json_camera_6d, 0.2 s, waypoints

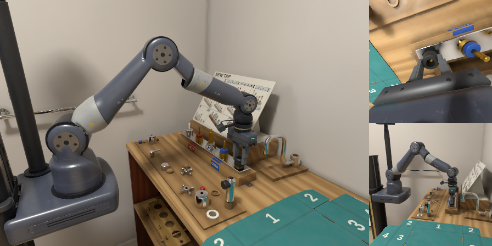R 213 138 882, 1 94 34, -49 -29 82, 37. Base. Camera 510, -1 -94 -34
{"arm": {"position": [0.213, 0.138, 0.882], "rotation": [-0.871, 0.173, -0.460, -0.491, -0.291, 0.821], "gripper": 0.037}, "base": [0.000, 0.000, 0.000]}

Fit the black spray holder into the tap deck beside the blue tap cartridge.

{"arm": {"position": [0.212, 0.145, 0.884], "rotation": [-0.871, 0.170, -0.461, -0.491, -0.291, 0.821], "gripper": 0.000}, "base": [0.000, 0.000, 0.000]}
